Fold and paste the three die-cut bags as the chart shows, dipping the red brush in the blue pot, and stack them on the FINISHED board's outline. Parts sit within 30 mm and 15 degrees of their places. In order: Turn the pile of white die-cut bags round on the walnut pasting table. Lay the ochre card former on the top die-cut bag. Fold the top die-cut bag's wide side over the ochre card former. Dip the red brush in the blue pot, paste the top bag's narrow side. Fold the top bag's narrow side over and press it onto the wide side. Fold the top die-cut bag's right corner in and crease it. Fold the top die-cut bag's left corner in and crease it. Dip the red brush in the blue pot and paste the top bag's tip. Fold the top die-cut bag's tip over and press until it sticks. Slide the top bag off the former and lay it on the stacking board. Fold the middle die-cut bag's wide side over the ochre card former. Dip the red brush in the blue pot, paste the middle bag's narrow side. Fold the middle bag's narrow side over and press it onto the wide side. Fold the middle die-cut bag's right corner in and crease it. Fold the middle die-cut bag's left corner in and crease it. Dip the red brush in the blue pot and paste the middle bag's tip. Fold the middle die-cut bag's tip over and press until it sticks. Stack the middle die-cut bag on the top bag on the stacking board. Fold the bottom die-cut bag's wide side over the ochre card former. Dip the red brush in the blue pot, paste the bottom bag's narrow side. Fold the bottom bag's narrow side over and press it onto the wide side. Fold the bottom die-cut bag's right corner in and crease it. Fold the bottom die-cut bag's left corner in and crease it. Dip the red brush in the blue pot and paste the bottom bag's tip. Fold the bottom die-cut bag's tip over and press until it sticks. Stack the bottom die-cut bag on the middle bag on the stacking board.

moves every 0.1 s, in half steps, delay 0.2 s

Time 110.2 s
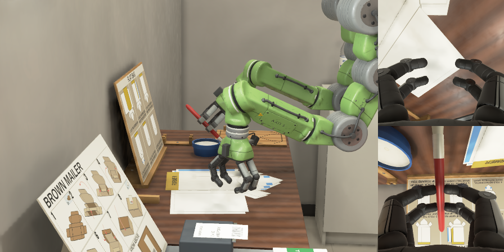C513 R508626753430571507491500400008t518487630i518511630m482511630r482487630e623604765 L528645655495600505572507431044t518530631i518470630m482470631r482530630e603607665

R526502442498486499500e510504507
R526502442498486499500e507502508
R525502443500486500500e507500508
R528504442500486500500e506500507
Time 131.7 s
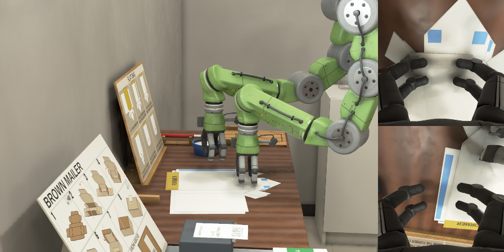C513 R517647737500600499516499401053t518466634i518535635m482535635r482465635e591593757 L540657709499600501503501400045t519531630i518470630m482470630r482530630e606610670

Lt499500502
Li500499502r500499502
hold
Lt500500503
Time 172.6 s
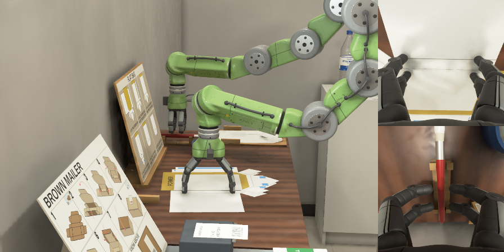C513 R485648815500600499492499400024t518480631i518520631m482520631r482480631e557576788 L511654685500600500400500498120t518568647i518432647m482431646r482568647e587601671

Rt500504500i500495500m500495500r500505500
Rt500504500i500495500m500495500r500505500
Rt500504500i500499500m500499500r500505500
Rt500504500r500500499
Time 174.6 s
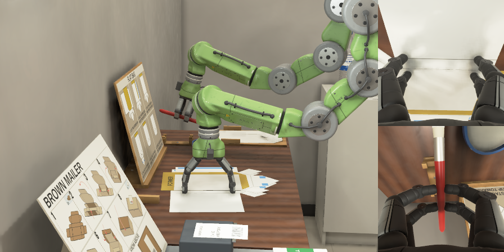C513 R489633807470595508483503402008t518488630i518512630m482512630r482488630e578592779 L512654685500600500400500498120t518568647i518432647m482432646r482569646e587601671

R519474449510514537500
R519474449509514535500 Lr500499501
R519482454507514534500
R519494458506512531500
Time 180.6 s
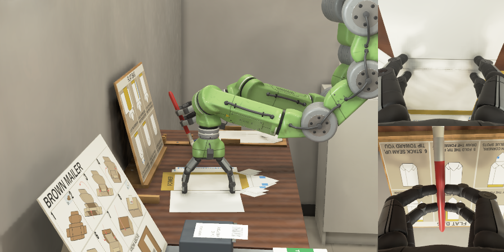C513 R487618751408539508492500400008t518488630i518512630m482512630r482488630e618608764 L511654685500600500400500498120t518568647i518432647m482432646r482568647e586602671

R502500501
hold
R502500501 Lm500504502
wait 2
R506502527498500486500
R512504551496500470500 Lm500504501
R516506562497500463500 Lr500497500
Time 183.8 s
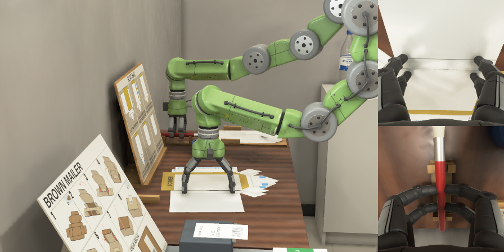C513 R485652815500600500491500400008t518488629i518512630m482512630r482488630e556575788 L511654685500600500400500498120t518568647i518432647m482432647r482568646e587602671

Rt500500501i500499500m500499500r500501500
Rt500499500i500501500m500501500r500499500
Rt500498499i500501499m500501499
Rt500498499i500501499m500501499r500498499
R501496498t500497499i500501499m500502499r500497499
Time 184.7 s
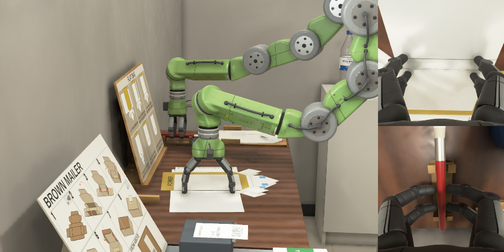C513 R485651815500600500491500400018t518483629i518517630m482517630r482483630e556575788 L511654685500600500400500498120t518568647i518432647m482432647r482568646e587602671

R540446459499502502500
R562470436498506504500
R572488423498508504500t500500499
R567492419497508503500 Lr500497500
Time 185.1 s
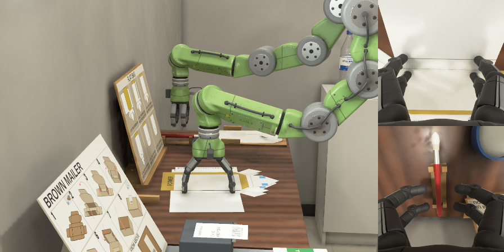C513 R489639811499600500491500400044t518470631i518530630m482530630r482471631e563577785 L511654685500600500400500498120t518568647i518432647m482432647r482568647e587602671

R557496412497506503500 Lm500503501
R545498410497506503500
R529502406497506503500
R517504400497508503500
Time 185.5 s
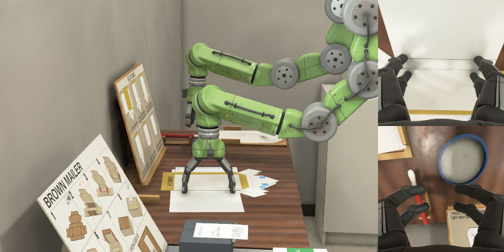C513 R502637794495600499485498401044t518470630i518530630m482530630r482471631e579586775 L512654685500600500400500498120t518568647i518432647m482433647r482568647e587602671

R506504395498508504500 Lr500496501
R498506394498506504500 Lm500503501
R493506394498506505500
R494510396498506505500
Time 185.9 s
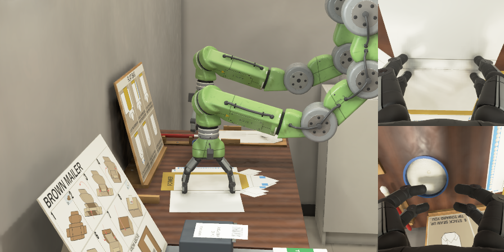C513 R506637774492600499480497402044t518470630i518530630m482530630r482470631e587588768 L511654685500600500400500498120t518568647i518432647m482432647r482568646e587602671

R499524405496506505500 Lm500503501
R504542418496508505500
R508566433498508505500
R512578448499506506500
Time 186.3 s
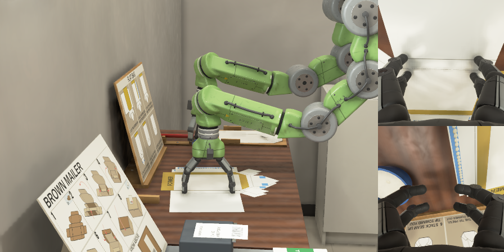C513 R505640752488599498476495403044t518470630i518530630m482530630r482470631e588589761 L511654685500600500400500498120t518568647i518432647m482432647r482568646e587602671

R511562472
R505536489
R501520498
R503512499
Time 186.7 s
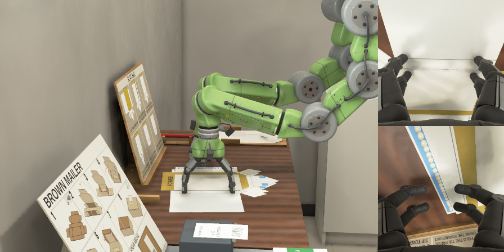C513 R506654741485599498471494404044t518470630i518530630m482530630r482470631e591594758 L511654685500600500400500498120t518568647i518432647m482432647r482568646e587602671

R502506501
hold
Rt500500501 Lr500497502
hold
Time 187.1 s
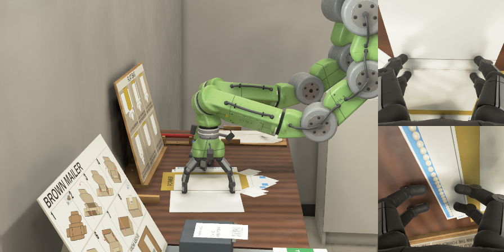C513 R506657741485599498472494404044t518470630i518530630m482530630r482470631e591595758 L511654685500600500400500498120t518568647i518432647m482432647r482568646e587602671

R501502498
R500502496 L503506499m500502501r500497501
R501502492498502499500
R501502487t500501501
R501500487497502501500
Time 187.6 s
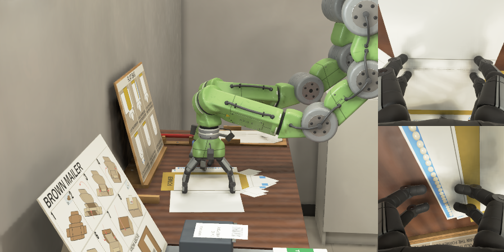C513 R506657740485599498472494404044t518470630i518530630m482530630r482470631e591594758 L512654685500600500400500498120t518568647i518432647m482432647r482568647e587602671

R501496492487500505500t500501502 Lr500498500
R503488499476500509500
R503486499476500509500
R502484496481500507500t500502500
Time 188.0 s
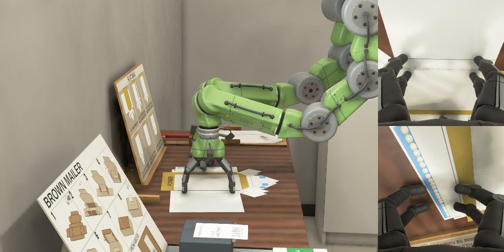C513 R506657738484599494471490405044t518469631i518530630m482530630r482470631e591594758 L511654684500600500400500498120t518568647i518432647m482432647r482567647e587602671

R502486496t500502499
R501488494t500503498
R500486489 Lm500503500
R501480483503502499500t500504498
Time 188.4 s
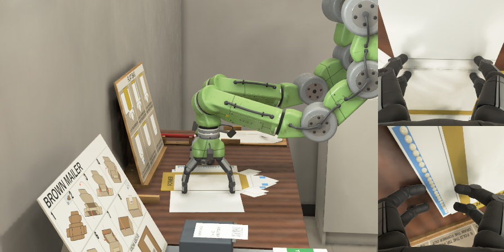C513 R506654738480596482472477407046t518468633i518530630m482530630r482470631e595595761 L511654684500600500400500498120t518568647i518432647m482432647r482567647e586602671

R502476481t500505498
R500476480505500498500t500504498 Lm500502501r500498501
R500480480508500497500
R500482476508498497500
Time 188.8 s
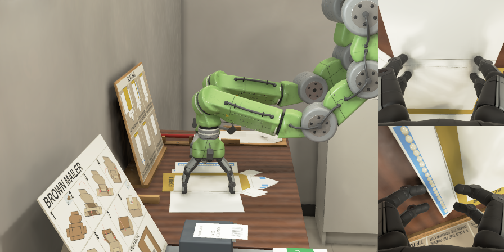C513 R507650735480597483471478407044t518470631i518530630m482530630r482470631e595594760 L511654684500600500400500498120t518568647i518432647m482433646r482568646e587602671

R500486471505492498500t500501500
R500488467504484500500
R502496466504480500500t500500501
R504500467504478500500t500499501 Lm500502501
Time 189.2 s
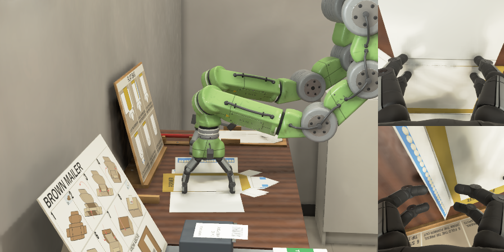C513 R506646731482598488473483405041t518472629i518530630m482530630r482470631e592592757 L511654684500600500400500498120t518568647i518432647m482432647r482568647e587602671

R507506466503478499500t500498501
R509516467501478498500
R507524470498480499500
R506526476496482500500
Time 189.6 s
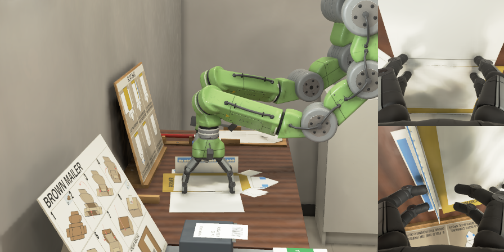C513 R507646724485598488488486402042t518471630i518530630m482530630r482470631e590591755 L511654684500600500400500498120t518568647i518432647m482432647r482568647e587602671

R505522480493488501500
R502520481491494500500
R501518487 Lr500498500
R502516496497500501500
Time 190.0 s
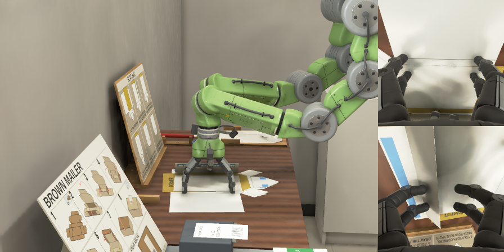C513 R508652718487598484501484401043t518470630i518530630m482530630r482470631e589593754 L511654684500600500400500498120t518568647i518432647m482432647r482568647e587602671

hold
R502502501
Lr500498501
hold
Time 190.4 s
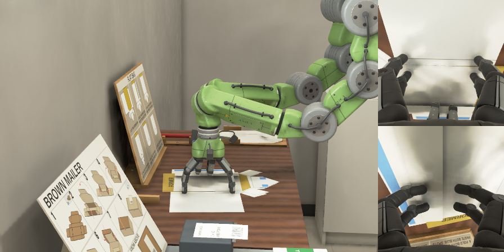C513 R508655716487597481502481402043t518470630i518530630m482530630r482470631e589594754 L511654684500600500400500498120t518568647i518432647m482432647r482568646e586602671

hold
R519500502 L504508500
R547500508499502502500t500499500 L504512500
R566500510 L504512500
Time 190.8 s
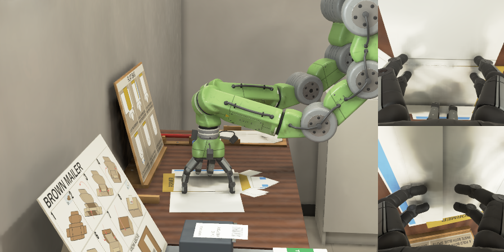C513 R508655716486597481502481402043t518470630i518530630m482530630r482470631e589594754 L511654684500600500400500498120t518568647i518432647m482432647r482568646e586602671

R570500510
R568500511
R566500510500500500500
R550506507
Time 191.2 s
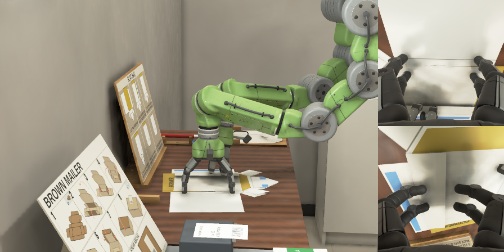C513 R520655718485597481501481402044t518470630i518530630m482530630r482470631e601596757 L511654684500600501400500498120t518568647i518432647m482432647r482568646e586602671

R523514502500500500500
R504514500t500500501
hold
R489512500 Lr500499501
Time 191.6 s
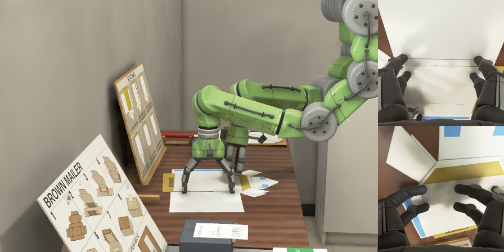C513 R530655719484597481501481402043t518470629i518530630m482530630r482470631e610597761 L511654684500600500400500498120t518568647i518432647m482432646r482568646e586602671

R466510498t500499503
R446508498t500498504
R441508500
R441508500t500496505 Lr500498501
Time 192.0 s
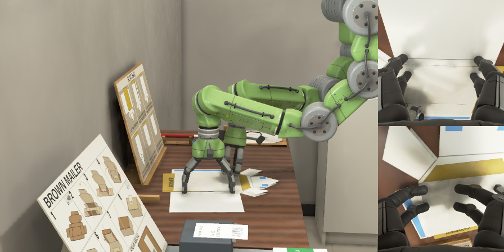C513 R527656719485597482501482402041t518472628i518530630m482530630r482470631e607597759 L511654684500600500400500498120t518568647i518432647m482432647r482568647e586602671

R441508500t500495505
R443508500t500494505
R443510500t500493505
R443510500t500493505
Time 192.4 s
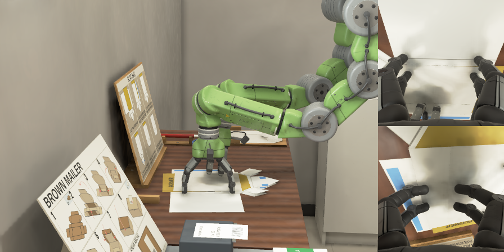C513 R515656719485597482501482402040t519473629i518530630m482530630r482470631e596595756 L511654684500600501400500498120t518568647i518432647m482432647r482568647e586602671

R443510500t500492505
R442512502
R442512502t500492504
R442512502 Lr500498500
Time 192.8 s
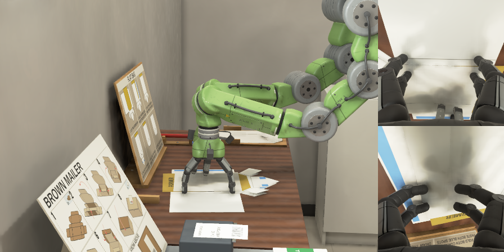C513 R503655719486597482501482402042t519472630i518530630m482530630r482470631e585592754 L511654684500600501400500498120t518568647i518432647m482432647r482568647e586602671

R443512500t499492504
R443512500 Lm500501500
R443512500
R455506502
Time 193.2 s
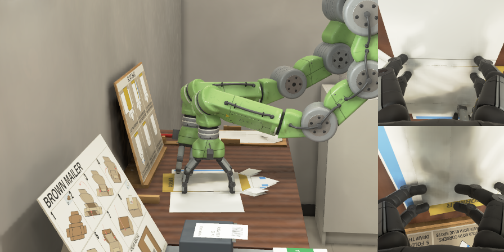C513 R492655719486597482501482402044t519470630i518530630m482530630r482470631e574588751 L511654684500600501400500498120t518568647i518432647m482432647r482568646e586602671

R479494502 Lr500497501
R497494481501500503500t500496504
R503502449507500503500
R505510445507500503500t500501501 Lm500503502
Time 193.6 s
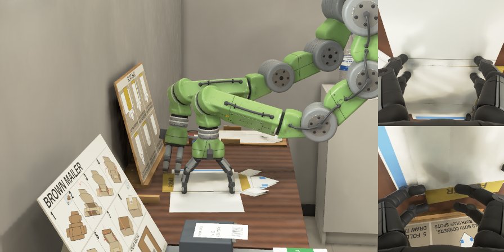C513 R483655719486597482501482402047t518466632i518530630m482530630r482470631e566583750 L511654684500600501400500498120t518568647i518432647m482431646r482568646e586602671

R504516471t500502500
R501518492500500500500t500503500 Lr500498501
Rt500503500
R514512498t500504501
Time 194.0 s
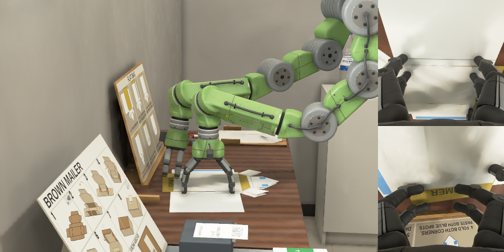C513 R483655711484598487501487401048t518465633i518530630m482530630r482470631e565581745 L511654684500600501400500498120t518568647i518432647m482431646r482568646e586602671

R532512497t500504501 Lr500498501
R545512498 Lm500503501r500499501
R548510500
R549510503t501499501
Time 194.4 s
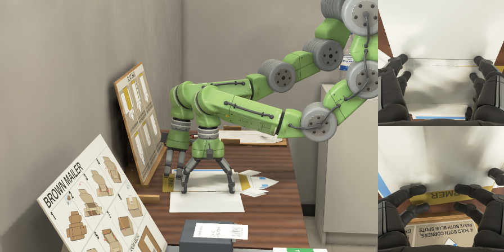C513 R486656710484598487501487401043t518470631i518530630m482530630r482470631e567583745 L511654684500600501400500498120t518568647i518432647m482431647r482567647e586602671

R548510502 Lm500503501
R548510502t501497501
R548508502
R548508502t500496502
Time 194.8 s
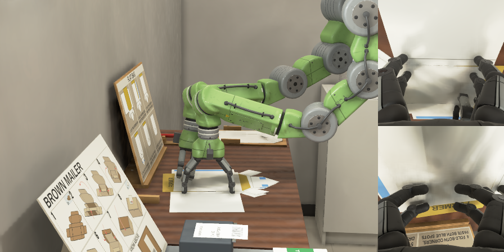C513 R495656710484598487501487401041t519473630i518530630m482530630r482470631e576588747 L511654684500600501400500498120t518568647i518432647m482432647r482568647e586602671

R545508503
R545508503
R548510502t500497502 Lm500504501r500499500
R548510502t499496502e540520514
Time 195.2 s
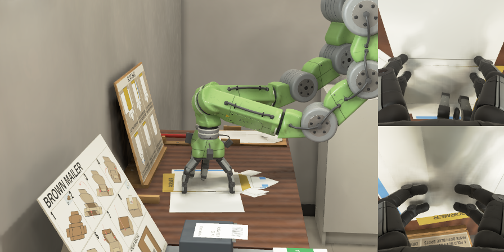C513 R503656710484598487501487401042t519471630i518530630m482530630r482470631e585591749 L511654684500600501400500498120t518568647i518432647m482432647r482568647e586602671

R548510502e540518514
R548510502e540516514
R548510502t500497503
R548510502
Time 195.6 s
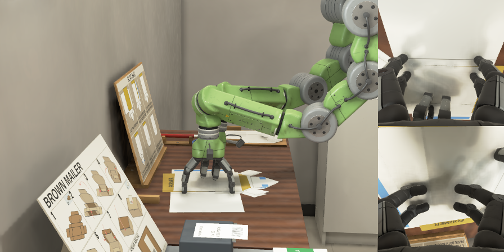C513 R513656711484598487501487401043t518470630i518530630m482530630r482470631e593594752 L511654684500600501400500498120t518568647i518432647m482432646r482568646e586602671

R548510502
R548510502
R548510502
R536504503t501498503
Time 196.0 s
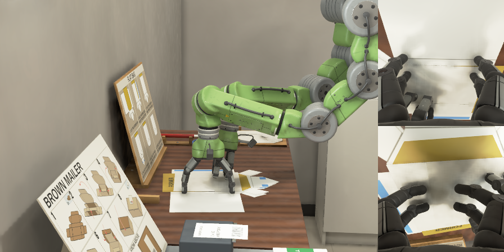C513 R522656711484598487501487401044t518470630i518530630m482530630r482470631e600596754 L511654684500600501400500498120t518568647i518432647m482432646r482568646e586602671

R519496502
R506492501t501498502 Lr500499501
hold
Rt500501498
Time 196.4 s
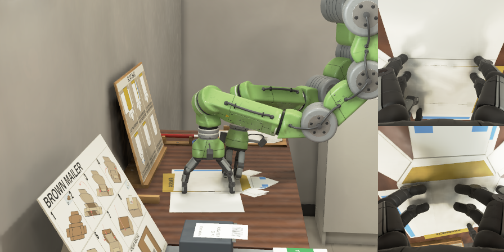C513 R529655711484598487501487401045t519469632i518530630m482530630r482470631e606596757 L511654685500600501400500498120t518568647i518432647m482432646r482568646e586602671

Rt499502498
Lm500505502
Rt500501499
hold
R498500499
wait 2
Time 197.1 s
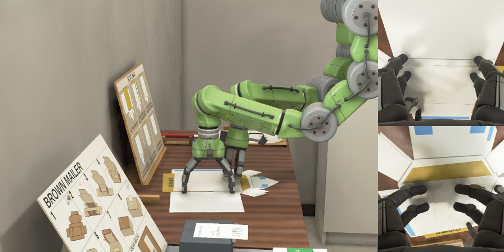C513 R529654711484598486501486401044t519470631i518530630m482530630r482470631e606596757 L511654685500600501400500498120t518568647i518432647m482432647r482568647e586602671

R502498501500502500500
R506492511500514500500 L504510500
R510486522503528499500 L504508500m500505501
R512484527503534499500
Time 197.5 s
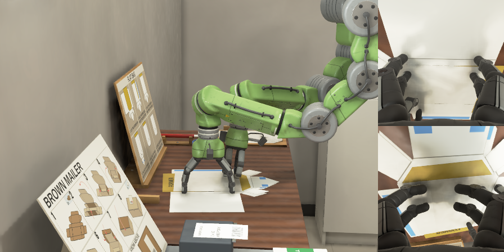C513 R529654711484598486500486401044t519470631i518530630m482530630r482470631e606596757 L511654685500600501400500498120t518568647i518432647m482432647r482568647e586602671

R512484527503536499500
R515490529503536499500 Lr500499500
R522496530503534499500
R525502531503534497500
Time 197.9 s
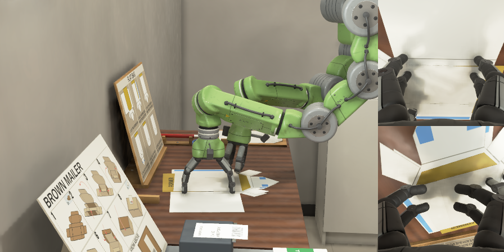C513 R531651716482598492478488403044t519470631i518530630m482530630r482470631e609595759 L511654685500600500400500498120t518568647i518432647m482432646r482568647e586602671

R525504531503536497500
R525506531503536499500
R528508530503534499500
R528506530502534496500 Lm500504502
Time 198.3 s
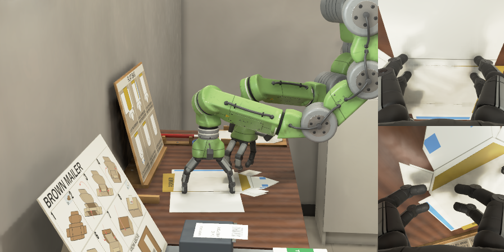C513 R536651723482598498453490412044t519470631i518530630m482530630r482470631e614594761 L511654685500600500400500498120t518568647i518432647m482432646r482568646e586602671

R528506530502534496500
R527506532501534498500
R526508529501532498500
R516514518501522498500
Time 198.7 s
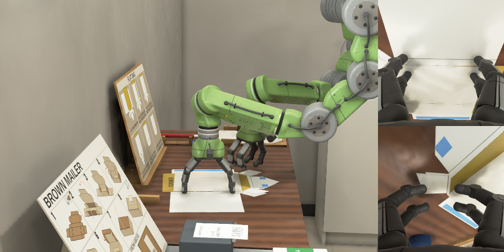C513 R542652730484599504432492427044t519470631i518530630m482530630r482470631e619593764 L511654685500600500400500498120t518568647i518432647m482432647r482568646e586602671

R504520506 Lr500499501
R498520499 Lm500504501
R501514498 Lr500498501
R501506498
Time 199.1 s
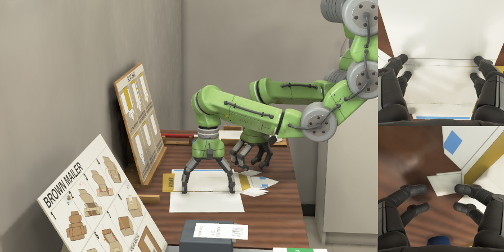C513 R545655734486599506421493439044t519470631i518530630m482530630r482470631e622593766 L511654685500600500400500498120t518568647i518432647m482432647r482568646e586602671

hold
hold
R500502496
R499502493t499500501
R496502489
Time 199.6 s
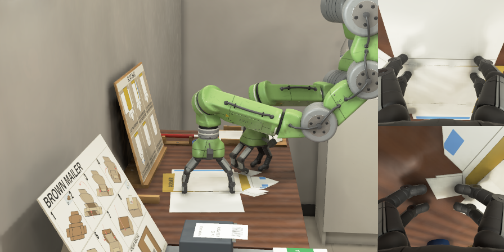C513 R545657734486599506421493439043t519470630i518530630m482530630r482470631e621593765 L511654685500600500400500498120t518568647i518432647m482432647r482568647e586602671

R496502489499500502500
R497496492492500512500t500500501
R501490498484500521500
R503486499484500521500
